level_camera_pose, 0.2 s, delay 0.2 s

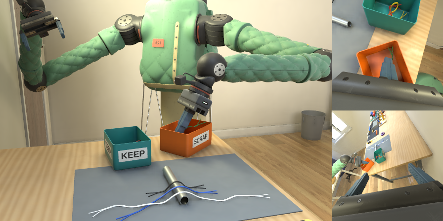R -409 45 1112, 42 55 -72, -90 33 -28, 110. L 38 298 900, -45 87 -18, -37 0 93, 0. Camera 352, 0 25 97, 100 0 0
R398511528542555428410533472110 L510575475455587482463500593000

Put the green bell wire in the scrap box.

R398511528543555428410533472110 L510579475457588483463500593000
